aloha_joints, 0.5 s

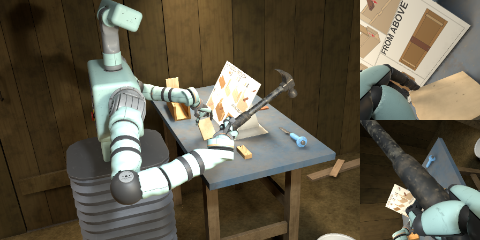R joints -24 69 22 124 -48 58 -135, 321 -277 380, -3 95 32, 72 24 -65, 0, tips 33 56 80, 18 29 62, -2 29 60. L joints 19 50 -35 112 43 -106 86, 432 337 82, -9 32 -94, -97 -25 1, 46, tips 12 0 105, 12 -80 106, 5 -38 53. Torso joints 329. Base. Camera -81 -1467 973, 19 89 -42, 97 -25 -8
[0.334, 0.877, -0.603, 1.963, 0.754, -1.848, 1.506, 0.57, 0.012, 0.000, 0.105, 0.012, -0.080, 0.106, 0.005, -0.038, 0.053, -0.416, 1.207, 0.386, 2.162, -0.830, 1.008, -2.363, 0.00, 0.033, 0.056, 0.080, 0.018, 0.029, 0.062, -0.002, 0.029, 0.060, 0.329, 0.000, 0.000, 0.000]

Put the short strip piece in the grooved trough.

[0.451, 0.646, -0.695, 1.852, 0.719, -2.325, 1.555, 0.39, 0.014, -0.020, 0.105, 0.013, -0.060, 0.107, 0.005, -0.038, 0.053, -0.411, 1.194, 0.388, 2.166, -0.836, 1.007, -2.388, 0.00, 0.030, 0.062, 0.075, 0.017, 0.028, 0.053, -0.003, 0.030, 0.051, 0.329, 0.000, 0.000, 0.000]
